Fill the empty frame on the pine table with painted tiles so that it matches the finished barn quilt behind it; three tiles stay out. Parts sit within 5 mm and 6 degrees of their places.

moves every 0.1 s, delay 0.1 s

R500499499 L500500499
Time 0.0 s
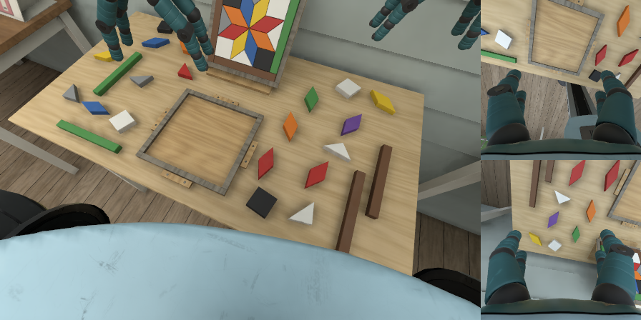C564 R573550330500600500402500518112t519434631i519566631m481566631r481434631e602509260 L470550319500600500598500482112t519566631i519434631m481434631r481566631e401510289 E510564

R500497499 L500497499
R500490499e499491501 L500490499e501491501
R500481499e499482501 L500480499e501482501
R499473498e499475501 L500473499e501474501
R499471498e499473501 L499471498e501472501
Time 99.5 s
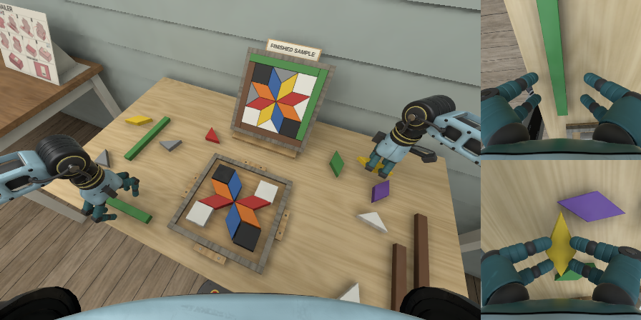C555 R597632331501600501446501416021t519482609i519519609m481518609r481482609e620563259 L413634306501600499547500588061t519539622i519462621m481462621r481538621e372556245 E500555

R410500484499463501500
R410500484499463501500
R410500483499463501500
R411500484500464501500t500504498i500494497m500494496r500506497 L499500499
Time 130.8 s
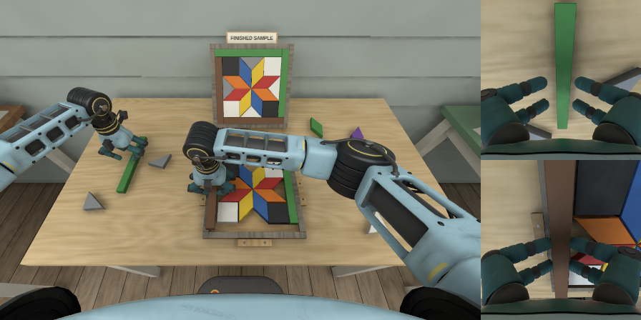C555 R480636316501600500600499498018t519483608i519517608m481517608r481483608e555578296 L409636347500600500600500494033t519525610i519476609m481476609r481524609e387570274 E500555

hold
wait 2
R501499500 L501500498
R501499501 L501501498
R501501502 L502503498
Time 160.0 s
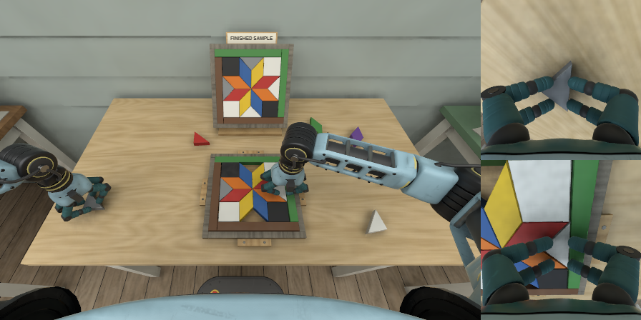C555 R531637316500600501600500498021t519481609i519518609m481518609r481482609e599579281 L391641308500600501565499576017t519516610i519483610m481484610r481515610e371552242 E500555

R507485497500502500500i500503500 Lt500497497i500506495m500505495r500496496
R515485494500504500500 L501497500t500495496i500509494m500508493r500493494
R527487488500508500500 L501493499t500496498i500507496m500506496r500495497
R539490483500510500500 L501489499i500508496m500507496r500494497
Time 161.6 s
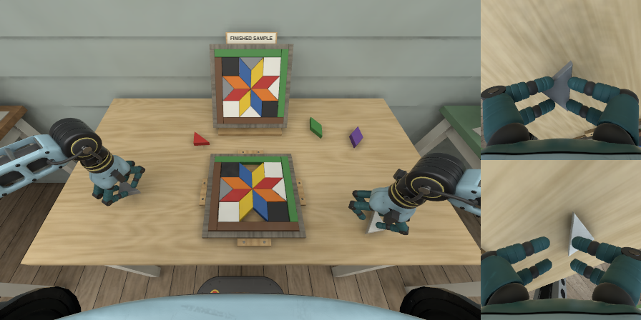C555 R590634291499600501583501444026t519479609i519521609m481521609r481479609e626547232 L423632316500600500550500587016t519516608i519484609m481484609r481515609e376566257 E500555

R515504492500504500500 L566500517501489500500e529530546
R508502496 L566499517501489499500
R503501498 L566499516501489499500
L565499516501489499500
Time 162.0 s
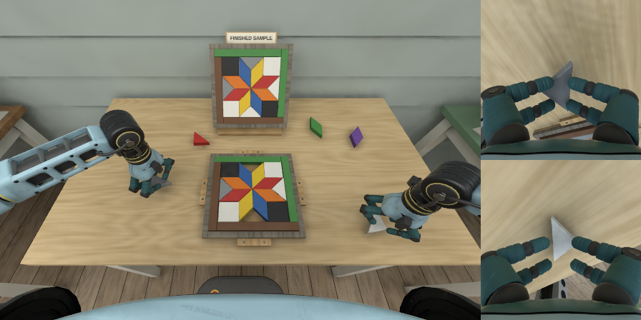C555 R593635290499600501581501441026t519479609i519521609m481521609r481479609e626545229 L444632322500600500538500592016t519516608i519484609m481484609r481515609e386576271 E500555

L565499516501490500500
R500500499 L565499516501490500500
L565499515500490500500
L565499515500489499500
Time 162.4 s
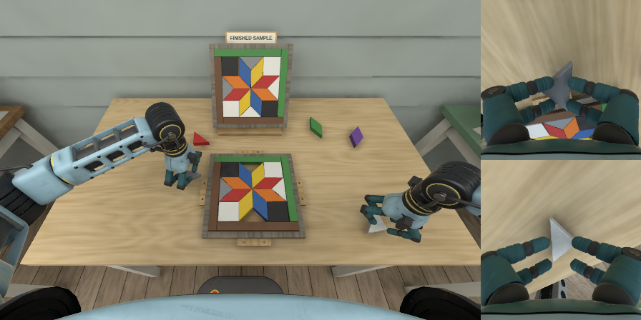C555 R594636289499600501581501441026t519479609i519521609m481521609r481479609e626545229 L465632327500600500527500596016t519516608i519484609m481484609r481515609e402582284 E500555

L565499516501489499500m500508494
L565499516501489499500
L563499515501490499500
L560499514501490500500
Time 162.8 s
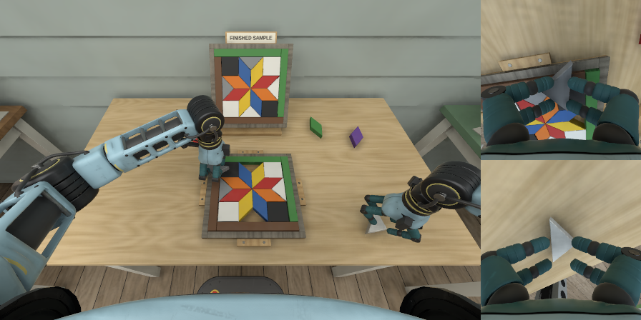C555 R593636289499600500581501441026t519479609i519521609m481521609r481479609e625545229 L486632332500600499515501599016t519516608i519484609m481484609r481515609e420584293 E500555

L554500513501491500500
L547501512502492499500
L539502510501493499500
L531502508501495499500
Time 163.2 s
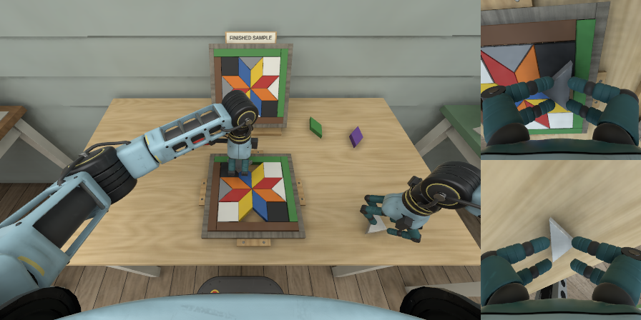C555 R593636289499600500581501441026t519479609i519521609m481521609r481479609e625545229 L502632336500600500506500600016t519516608i519484609m481484609r481515609e437582297 E500555

L522502505501496499500
L513502503
L507501502
hold
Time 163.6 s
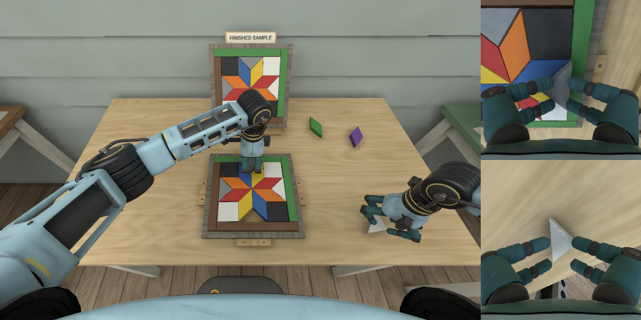C555 R593636289499600501581501441026t519479609i519521609m481521609r481479609e625545229 L508633337500600500502500600016t519516608i519484609m481484609r481515609e443581297 E500555

hold
L500500499
L499500499
hold
L499500499
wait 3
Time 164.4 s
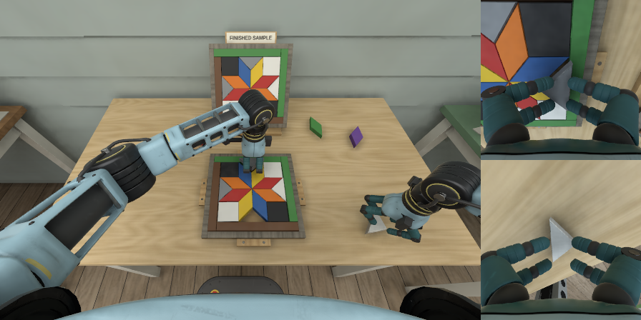C555 R593636289499600501581501441026t519479609i519521609m481521609r481479609e625545229 L509633338500600500502500600016t519516608i519484609m481484609r481515609e443581297 E500555

hold
R498499499 L497499499
R497499499
Lm500509493r500493497
L498500499
R499499499
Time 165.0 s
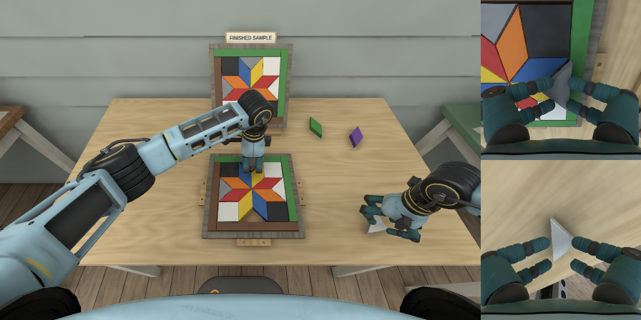C555 R593636289499600501581501441026t519479609i519521609m481521609r481479609e625545229 L509633338500600500502500600016t519516609i519484609m481484609r481515609e443581297 E500555

hold
hold
R499500499 L499501499501499501500
R499502500500500499500 L500503499503498501500
R499503500 L500505499503497500500
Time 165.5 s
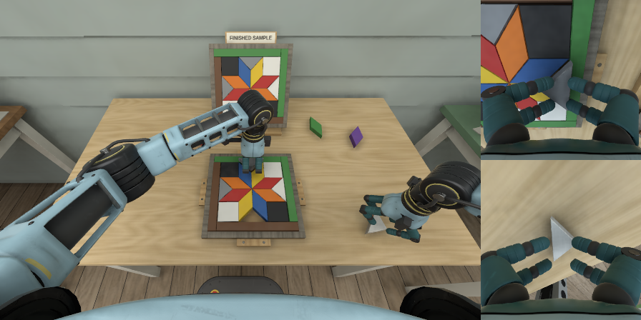C555 R593636289499600501581501441026t519479609i519521609m481521609r481479609e625545229 L508633338500600501502499600016t519516609i519484609m481484609r481515609e443581297 E500555

R499504500 L500505499503498500500
R499505500 L499506499
R499505500 L499506499
R499505500 L499506499
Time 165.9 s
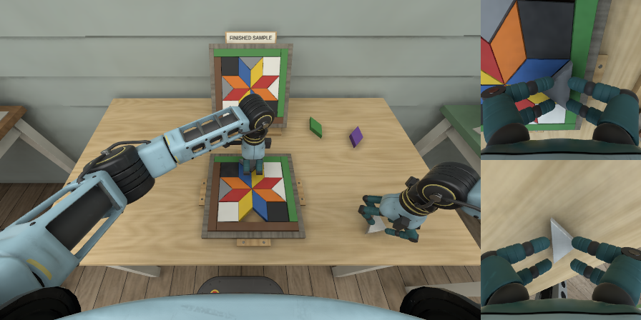C555 R593637290500600500581500441026t519479609i519521609m481521609r481479609e625546230 L509635338500600504500496600016t519516609i519484609m481484609r481515609e443582296 E500555

R499505499 L499504499
R499505499 L499503499
R499505499 L499503499
R499505499 L499503499
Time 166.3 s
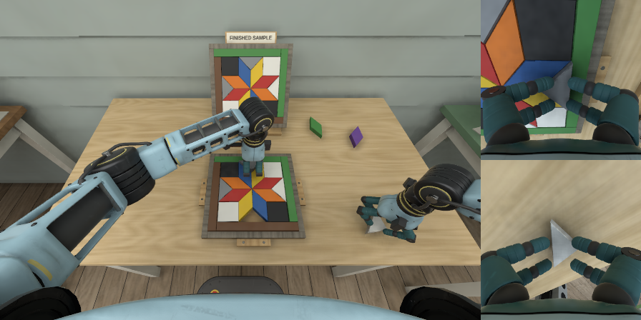C555 R593639290500600500581500441026t519479609i519521609m481521609r481479609e626547231 L509637338500600504500496600016t519516609i519484609m481484609r481515609e443583296 E500555

R499505499
R499504499
hold
hold
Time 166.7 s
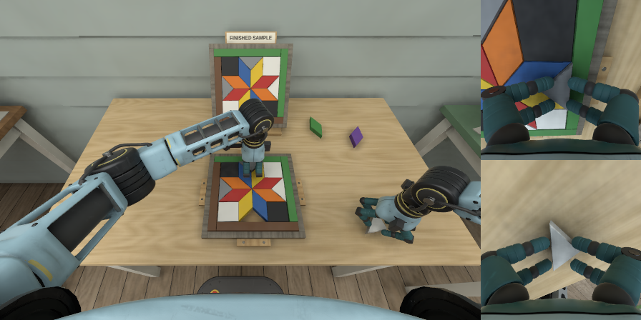C555 R593641290500600500581500441026t519479609i519521609m481521609r481479609e626548232 L509638338500600504500496600016t519516609i519484609m481484609r481515609e443583296 E500555

hold
R499499499499501500500t500505500i500495500m500495500r500505500 L499499499498500500500t500496498i500506496m500507494r500495497
L499499499496500499500t500499499i500502499m500502498r500498499
Rt500505500i500495500m500495500r500505500 L499498499t500501500i500499500m500499500r500501500
Rt500505500i500495500m500495500r500505500 L499496499t500503500i500496500m500496500r500503500
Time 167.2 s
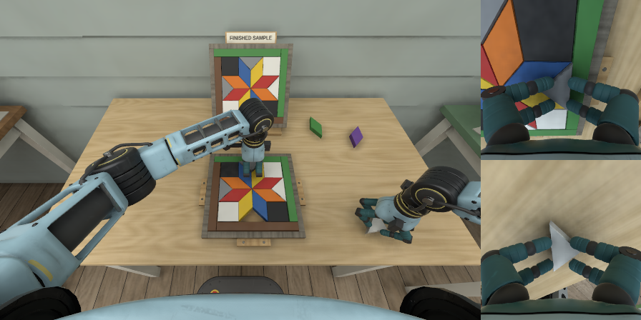C555 R593641290500600500581500441018t519483609i519517609m481517609r481483609e626548232 L509638338500600501500499600016t519516609i519484609m481484609r481515609e444583296 E500555

Rt500501499i500499499m500499499r500502499 L499492499499500500500t500504500r500504500
Rt500502498i500495497m500496497r500504497 L498488499r500504500
R499499499t500503497i500492494m500492495r500507495 L494485498m500498500
R499497499m500493495r500506496 L487482495
